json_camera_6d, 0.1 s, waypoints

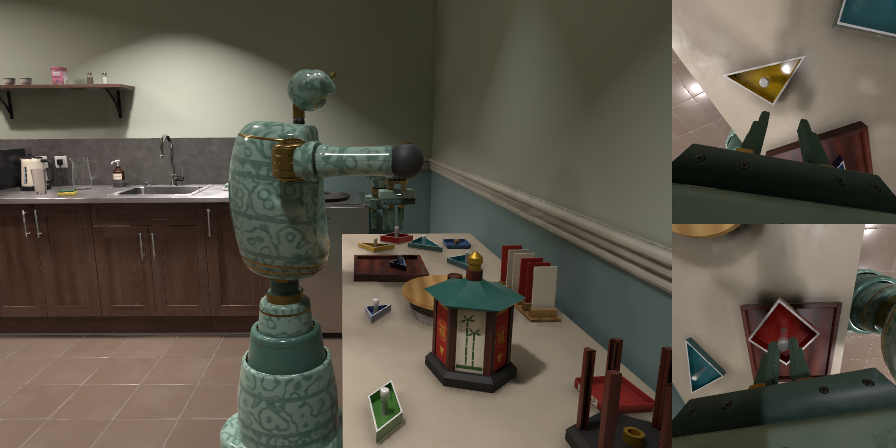R 196 8 1587, 2 98 19, -99 4 -15, 15. L 171 9 1921, 1 98 20, 79 11 -60, 40. Base. Camera 509, -1 -98 -20
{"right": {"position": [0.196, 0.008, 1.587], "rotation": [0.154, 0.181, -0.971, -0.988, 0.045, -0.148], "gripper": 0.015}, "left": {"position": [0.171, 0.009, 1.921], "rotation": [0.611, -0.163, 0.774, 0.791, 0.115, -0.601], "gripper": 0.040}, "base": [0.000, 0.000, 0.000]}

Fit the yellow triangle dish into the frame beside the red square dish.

{"right": {"position": [0.186, 0.037, 1.619], "rotation": [0.143, 0.185, -0.972, -0.990, 0.046, -0.137], "gripper": 0.000}, "left": {"position": [0.163, 0.010, 1.963], "rotation": [0.607, -0.166, 0.777, 0.795, 0.118, -0.595], "gripper": 0.040}, "base": [0.000, 0.000, 0.000]}
